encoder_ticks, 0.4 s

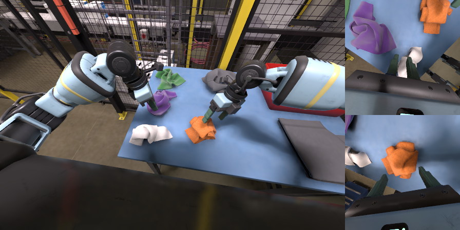R joints 119 37 -100 101 -76 73 -149, 480 -122 97, -14 25 -96, 47 -84 -28, 84. L joints 88 37 -54 114 76 -99 5, 475 131 142, 9 -26 -96, -88 -47 4, 22. Torso joints 406. Base. Head 8 54. Camera 185 11 501, 57 9 -81, 15 -99 0
3398,2475,913,3196,1186,2873,348,84,3052,2466,1438,3347,2918,919,2110,22,406,0,0,2048,2144,2668

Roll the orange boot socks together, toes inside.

3323,2499,918,3162,1194,2825,279,66,3052,2467,1438,3347,2918,919,2110,22,406,0,0,2048,2143,2668
